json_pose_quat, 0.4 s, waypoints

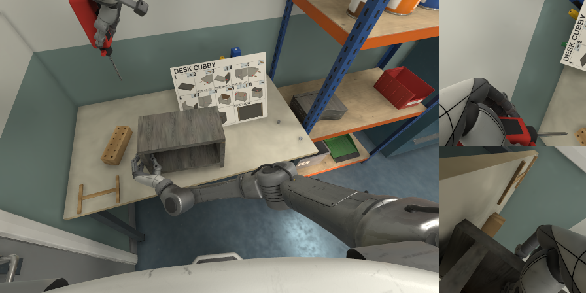R 551 237 905, 100 10 0, -10 100 -1, 11, tips 15 32 134, 25 59 135, 1 59 134, -13 59 132. L 664 240 1304, 1 53 -85, -100 5 2, 35, tips 14 -24 134, 25 -76 136, 7 -76 135, -11 -75 131. Base. Head -5 56. Camera 128 -4 1574, 55 -5 -83, -9 -100 0
{"right": {"position": [0.551, 0.237, 0.905], "rotation": [0.706, -0.037, 0.707, 0.032], "gripper": 0.011, "thumb": [0.015, 0.032, 0.134], "index": [0.025, 0.059, 0.135], "middle": [0.001, 0.059, 0.134], "ring": [-0.013, 0.059, 0.132]}, "left": {"position": [0.664, 0.240, 1.304], "rotation": [0.192, -0.660, 0.698, 0.198], "gripper": 0.035, "thumb": [0.014, -0.024, 0.134], "index": [0.025, -0.076, 0.136], "middle": [0.007, -0.076, 0.135], "ring": [-0.011, -0.075, 0.131]}, "base": [0.000, 0.000, 0.000], "head": [-0.089, 0.976]}

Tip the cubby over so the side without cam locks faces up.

{"right": {"position": [0.552, 0.220, 0.943], "rotation": [0.702, 0.013, 0.707, 0.083], "gripper": 0.000, "thumb": [0.025, 0.091, 0.096], "index": [0.018, 0.025, 0.115], "middle": [0.005, 0.044, 0.126], "ring": [-0.012, 0.049, 0.127]}, "left": {"gripper": 0.020, "thumb": [0.030, -0.075, 0.109], "index": [0.022, -0.045, 0.124], "middle": [0.006, -0.060, 0.128], "ring": [-0.011, -0.066, 0.128]}}
